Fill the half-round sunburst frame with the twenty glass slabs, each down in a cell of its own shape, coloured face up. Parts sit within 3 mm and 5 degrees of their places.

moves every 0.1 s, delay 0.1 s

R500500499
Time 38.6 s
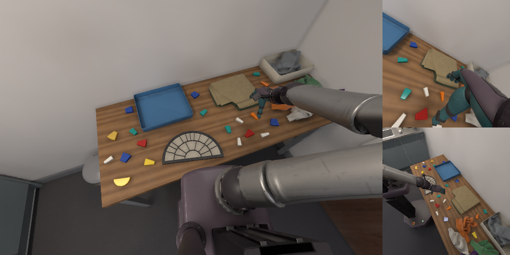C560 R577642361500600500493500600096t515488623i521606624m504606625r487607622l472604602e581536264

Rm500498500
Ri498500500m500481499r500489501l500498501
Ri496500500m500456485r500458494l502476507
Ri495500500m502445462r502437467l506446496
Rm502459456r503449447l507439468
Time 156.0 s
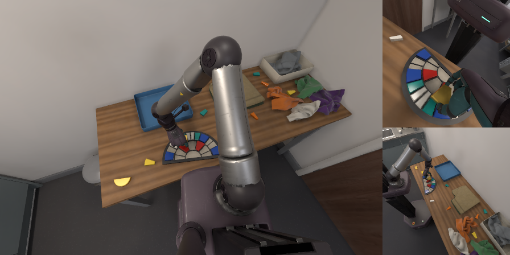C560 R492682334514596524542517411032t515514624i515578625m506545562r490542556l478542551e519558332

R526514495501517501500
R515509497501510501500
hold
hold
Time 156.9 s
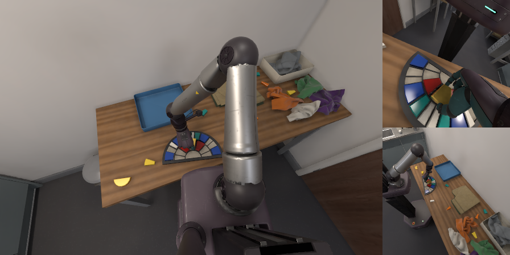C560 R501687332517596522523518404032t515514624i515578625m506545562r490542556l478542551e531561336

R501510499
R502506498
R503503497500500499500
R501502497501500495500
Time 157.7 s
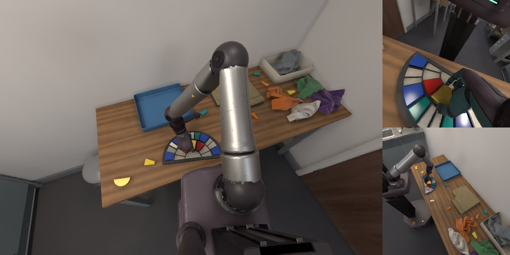C560 R501691332525595521523516404032t515514624i515578625m506545562r490542556l478542551e526565338

R501499499500500499500t500499500i500501500r500499500
Rt500497500i500503500r500499500
Rt500495500i500504500
hold
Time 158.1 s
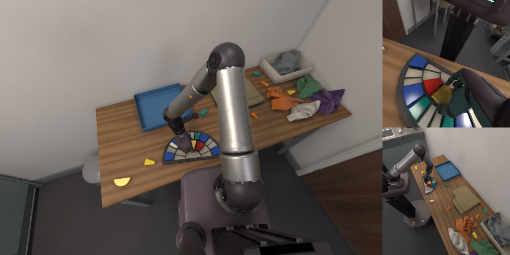C560 R501691332527594521523516404034t515513624i515580626m506545562r490542556l478542551e524566339

hold
Rt500496500
Rt500495500
hold
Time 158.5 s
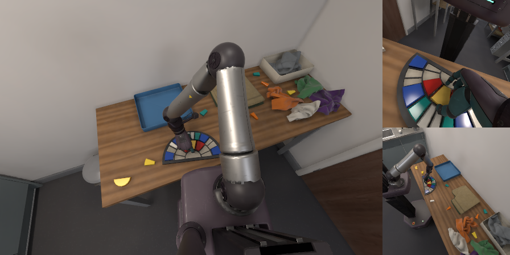C560 R501691332527594521523515404037t515512624i515583626m506545562r490542556l478542551e524566339

Rt500498500m500499502r500500501l500499501
Rt500501500i500501500m500499505r500498503
Rt500502500m500499506r500499506l500499504
Rm500500506l501499504
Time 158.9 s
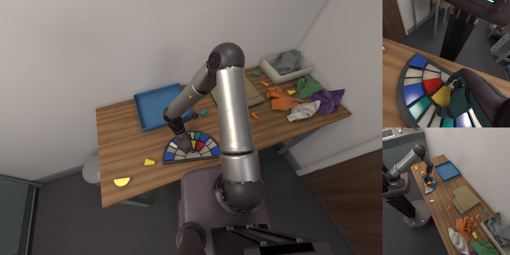C560 R501691332527594521523515404041t515508624i515583626m506544565r490541557l478541551e524566339

Rm500500506r500500503l501498504
R501498500t500501500r500500502l501498503
R501491500r500500502
R503483501500498500500t500506500i500494500m500500502r500500504l500500503
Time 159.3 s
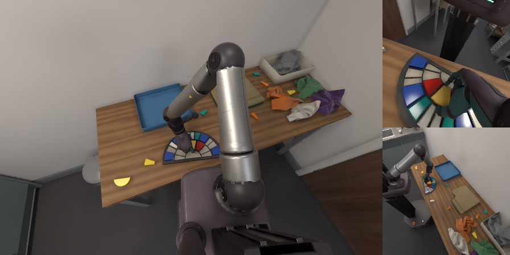C560 R501691332527594521523515404040t515509624i515584626m506544572r490540563l479539556e524566339

R513474508499493501500t500512500i500488500r500500503l500501503
R526469518498485502500i500488500
R545471530497476503500t500510500i500494500
R559477539496469503500t500498500
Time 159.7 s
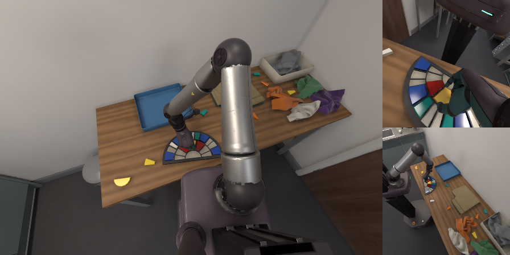C560 R504685334525594522529515405025t515519624i515574626m506544574r490540566l479539559e528561336

R570485543495464503500t500502500i501493499m500500499r500500499l500500499
R575491544494462503500t500503500i500496500m500500501r499500500l501500500
R579495543493460502500t500504499i500496499m500499500r500500499
R581498542493459502500t501510498i501492498m500500498r500500498l500500498
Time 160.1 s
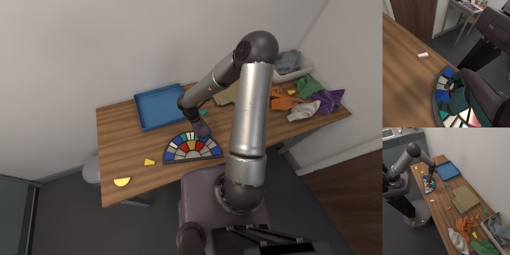C560 R522679347512596524559512420019t515522624i515568625m506544574r490540566l479539559e541555331

R582499540493459501500t500502500i500498500m499500500r501500500l500499500
R582499539493458500500t500505499i500495499m500500499r500500499l500500499
R583499538493457499500t499497501i499505501m500500502r500500501l500500501
R583499537493456498500m500500501
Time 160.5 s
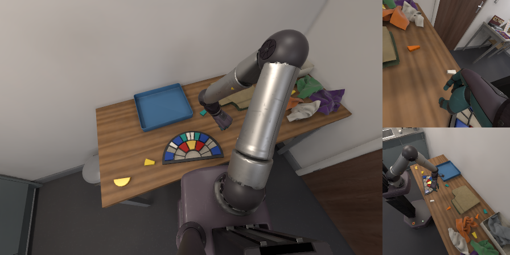C560 R547679360500598519587509452011t516528624i516564625m506543573r491540565l479539559e553552327

R583499536493455497500l500500501
R583499535493455496500
R580502535494455495500
R576507532494457494500
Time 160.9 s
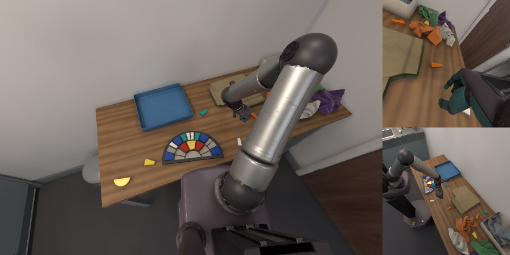C560 R572679371495599509600505497015t515526624i515568625m506543574r490540566l479539559e565551322

R566514528495462494500i500501500
R554520522496468495500
R538522516498477497500
R523522510500486498500
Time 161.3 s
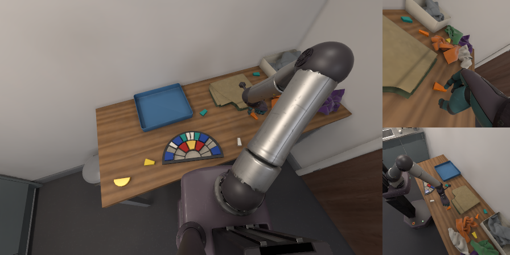C560 R594682380498600501592501539015t515525624i515568625m506543574r490540566l479539559e574555320

R512516504500493499500
R504509502
hold
hold
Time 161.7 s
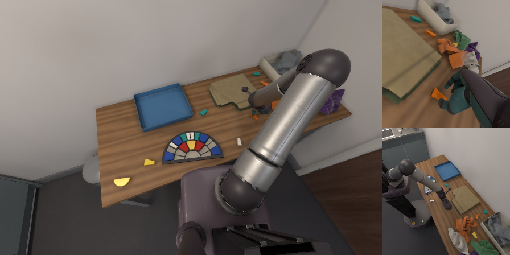C560 R600688383500600499587500550016t515525624i515568625m506543574r490540566l479539559e577560322

hold
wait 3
R498499499
hold
hold
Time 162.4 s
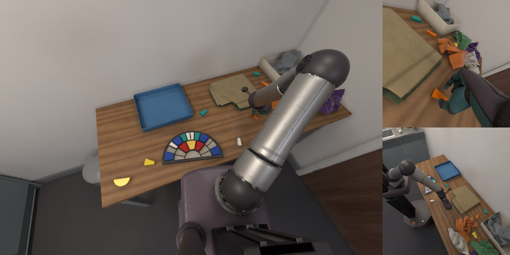C560 R600688383500600500587500550016t515525624i515568625m506543574r490540566l479539559e577560322

hold
hold
R500505499
R500510499501499500500
R500515499
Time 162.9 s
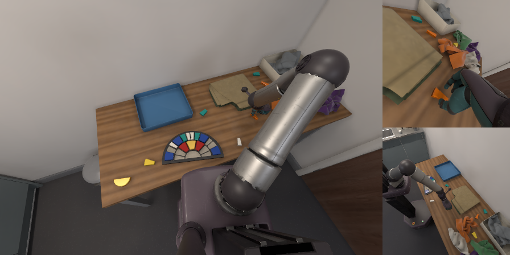C560 R600689383500600500587500550016t515525624i515568625m506543574r490540566l479539559e577560322

R500515500
R500512500500500500500t500505499i500496499m500500499
R499509500t500505500i500496500m500500501
R499505499m500500501
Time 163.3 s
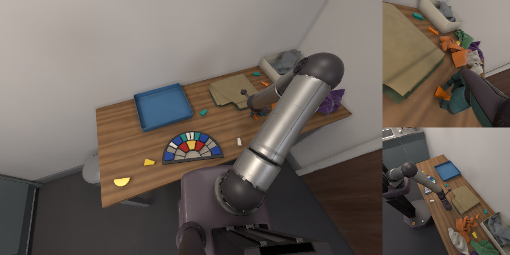C560 R600693383500600500586500550012t515527624i515566625m506543574r490540566l479539559e578564324

Rt500503501i500498501m500500501
Rt500503500i500496500
Rt500504500i500495500
R500499499t500502499i500498499
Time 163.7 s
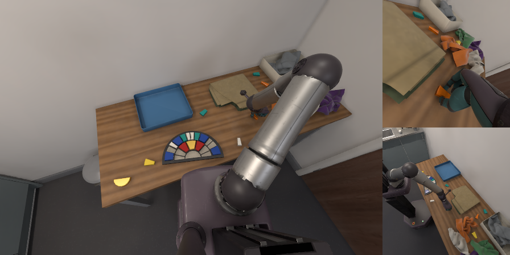C560 R600694383500600500586500550008t515531625i515564626m506543575r490540566l479539559e578565325

R500496499t501507498i501493498m500500498r500500499l500500499
R500490499t501512496i502488496m500500497r500500497l501500497
R498482497500502500500t501515496i502486496m500500497
R489471491500508500500m500500497r500500497l501501497
R476464482500516501500t501514496m500500497r500500497l501501498
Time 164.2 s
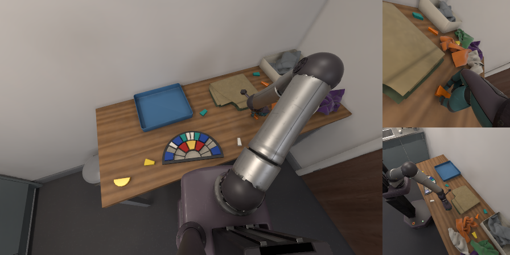C560 R600692383500600500587500550006t515532624i516563625m506544572r490540563l479539557e578563324

R459464470499527501500m500500497l500500498
R446471460498537502500m500500497r500500497l500500498
R435482452498544502500
R430491447498547503500m500500497r500501497l500501498
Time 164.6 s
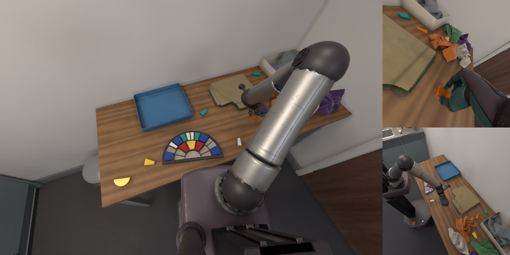C560 R590682376499600500596501528006t515532624i515563625m506544569r490540560l479540554e570554321

R428496445498549503500
R427499443498549503500m500500497l500501498
R427499443498549503500t501514496i502486496m500500497r499501498
R427499442498548503500
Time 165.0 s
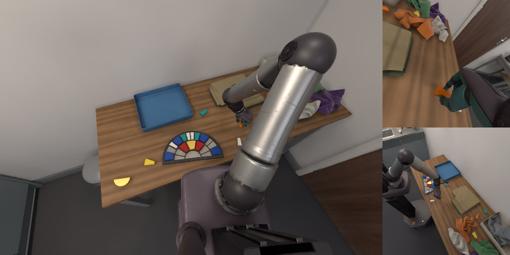C560 R568680360496600501597505477005t515533624i515562625m507544566r491541558l479541552e562551323

R427499441499547503500
R428500440499546503500i502486495m500501499r500502499l500501499
R431504440500545503500
R436509441500542503500
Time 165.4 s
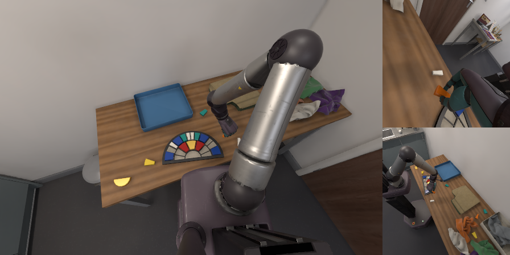C560 R545680343494600504574507433005t515533624i515562626m507544563r490542556l478541551e556550324

R445515446500537502500
R455518453500531502500e498515514
R467518464500523501500e505519515
R478516475500516501500e508518514
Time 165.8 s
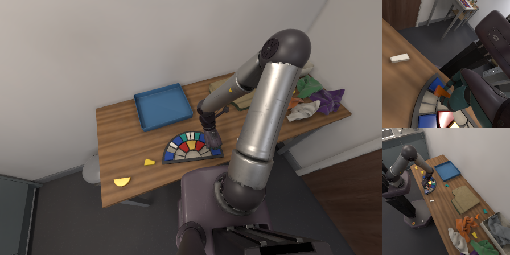C560 R527683326494600507541509409006t515532624i515562625m507545563r490543556l478542550e552552327

R488511485
R495506492500505501500
R498502496500502501500
hold
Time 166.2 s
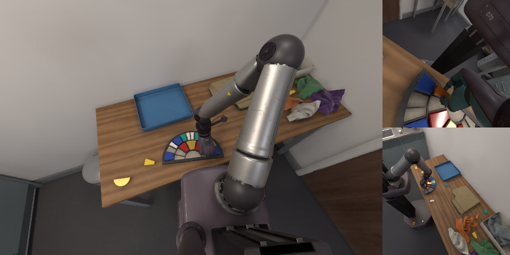C560 R521687320495600508528509404006t515532624i515562625m507545563r490543556l478542550e554557331

hold
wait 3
R502500500
hold
hold
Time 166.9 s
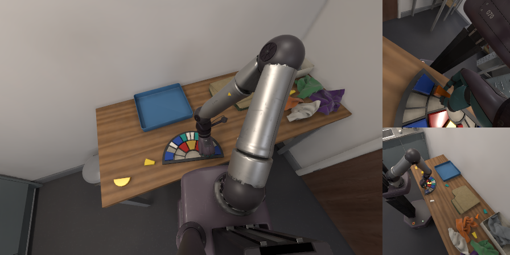C560 R521688320494599508527509404006t515532624i515562625m507545563r490543556l478542550e554557331

R501500499
hold
hold
R499504498499500499500
R499508498498500497500
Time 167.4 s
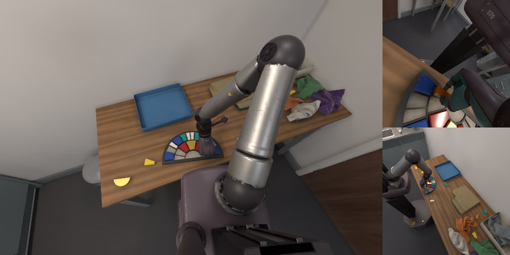C560 R521688320494599508527509404006t515532624i515562625m507545563r490543556l478542550e554557331

R499510498
R499509498
R501506498
R503504498500501499500
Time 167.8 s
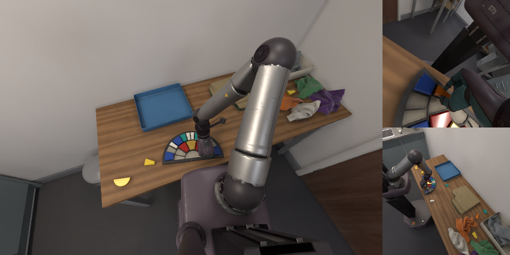C560 R521691319497600506527507404006t515532624i515562625m507545563r490543556l478542550e552560334

R502503499496501497500
R500503500492500494500
R499503501492500494500
Rt502511497i502490497
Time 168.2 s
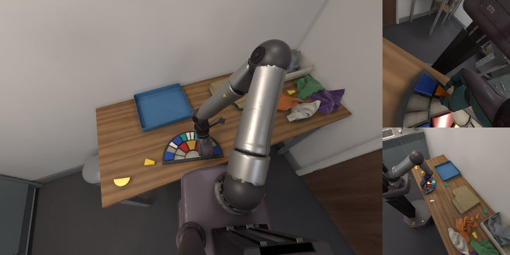C560 R521692319501600502527502404006t515532624i515562625m507545563r490543556l478542550e551562336

Rt500504499i500497499
Rt500499500i500501500
Rt500497500i500503500
Rt500496500i500506500
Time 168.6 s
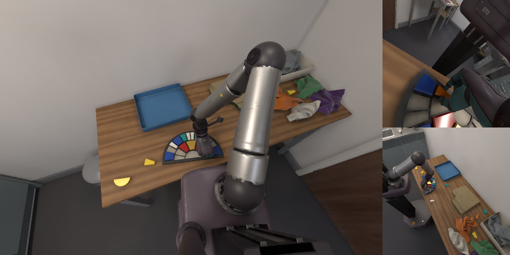C560 R521692319503600499527498404008t515530625i515562625m507545563r490543556l478542550e550565337

Rt500495499i499507500m500499505r500498504l500498504
Rt500496500i499507501m500499506l500499503
Rt500498500i499506501m500500506r500498507l501498506
Rm500500502r500500504l501499502
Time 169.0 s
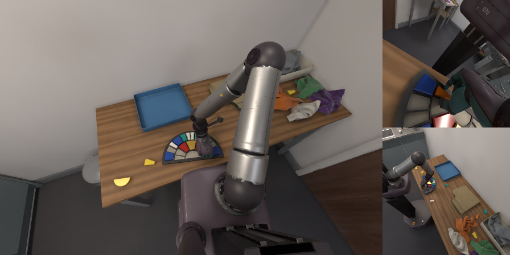C560 R521692319503600499527498404016t515525624i515568625m507544568r490541559l478541553e550565337

Rm500500502r500500502l500500502
Rm500500502r500500502l500500502
Ri500502500
Rm500500502r500500502
Rm499500502r500500502l500500502
Ri500501500m499500502
R501498499m500500502
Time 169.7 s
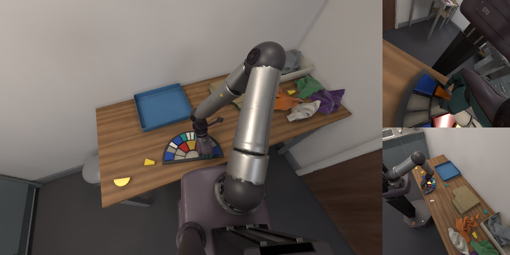C560 R521692319503600498527498404017t515525624i515571625m506544572r490541565l478540559e550565338

R502491500i500500501m500500502r500499501
R505482503t500492500i500507500l501499500e512488489
R518475512500502501500t500486500i500511500
R535474523500504501500i500509500
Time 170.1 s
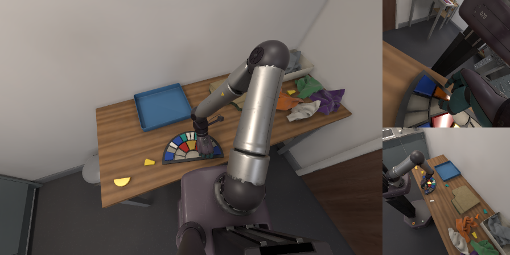C560 R522689320503600499527498404023t515522624i515575626m506544574r490540566l479539559e551563336

R556478532501507501500i500505500
R571484536501508501500
R581491534501509501500
R584498529501509501500
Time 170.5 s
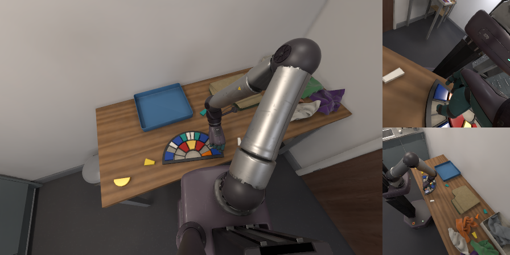C560 R538682330501600499520499402036t515512624i515582626m506544574r490540566l479539559e562557328

R579506522501509501500
R569512516501508501500
R552515510501506500500
R535516506501504500500
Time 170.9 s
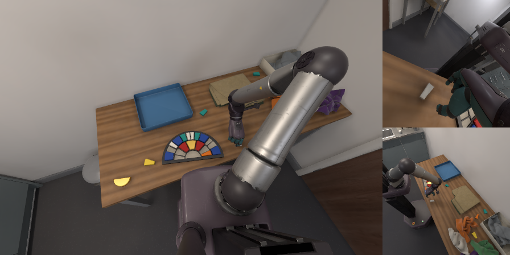C560 R562684337499600500511500401036t515511624i515582626m506544574r490540566l479539559e575558322

R520512503
hold
R504502500500501499500
hold
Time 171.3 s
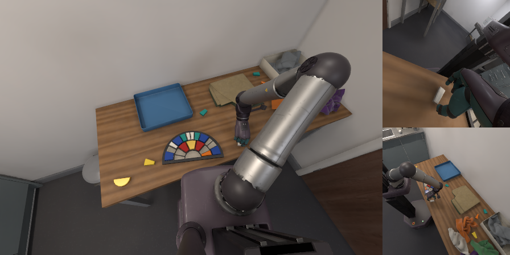C560 R569688338499600500508500400036t515511624i515582626m506544574r490540566l479539559e580562322

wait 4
R499500499
hold
hold
R499505499
R499510499
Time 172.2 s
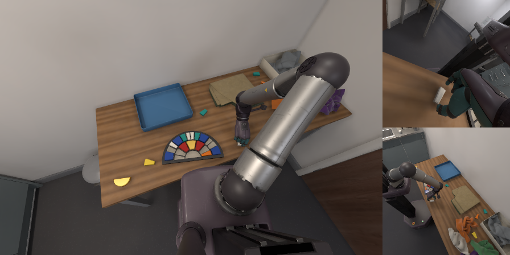C560 R569688338500600500507500400036t515511624i515582626m506544574r490540566l479539559e579562323

R500514499
R500515499t500503500
R500512499t501507500i501495500m500500499r500501499
R500509499i500496500m500500501r500501500
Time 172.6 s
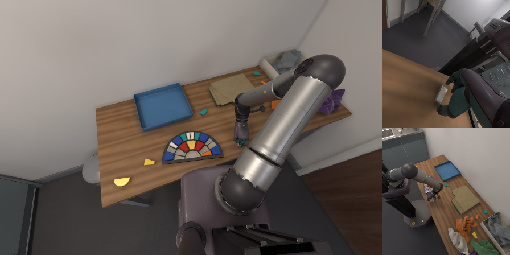C560 R569692338500600500507500400036t515512624i515582626m506544574r490540566l479539559e580565324

Rt500505500i500495500
Rt500503500i500495500m500500501
R500501499t500499500i500499500
Rt500504499i500494499m500500499r500500499
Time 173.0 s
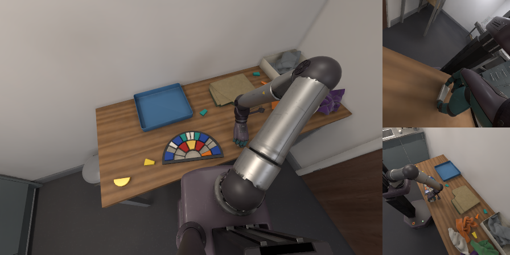C560 R569694338500600500507500400029t515517625i515578626m506544575r490541566l479539559e580567326

Rt501510498i501489498m500500497r500500497l500501498
Rt501515498i501486498l501500497
R500498499t501514498m500500497r500500497l501500497
R500496499t501515498i502486498m500500497r500500497l501500497
R499490499m500500497
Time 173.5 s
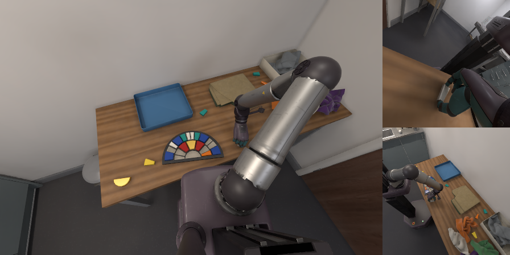C560 R569694338500600500507500400026t515519624i515576625m506544571r490541563l479539556e580567326

R498483499500498500500m500500497r500500497l500500498
R494476501501489500500i501485497m500500497r500500497l500500498
R488472502501479499500
R481472503501469499500m500500497r499501497l500501498
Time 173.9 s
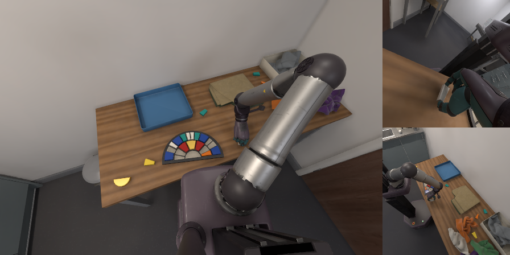C560 R568689339500600500513500401026t515519624i516576625m506544567r491540559l479539553e579564324

R476476503501461498500
R473482503501457498500m500500497
R471486503502454498500
R470491503502453498500m500501498r500501499l500501499
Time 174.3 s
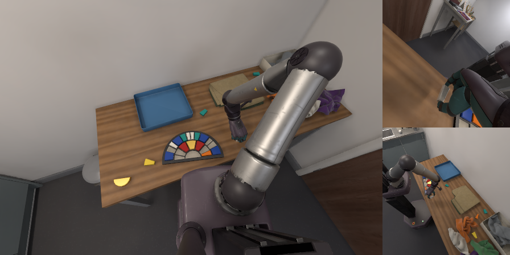C560 R561682340501600502551501414026t515519624i515576625m506544564r490541557l479540552e571556323

R470493502502453499500
R470496501502453499500
R469498500503453499500
R469499499503453499500
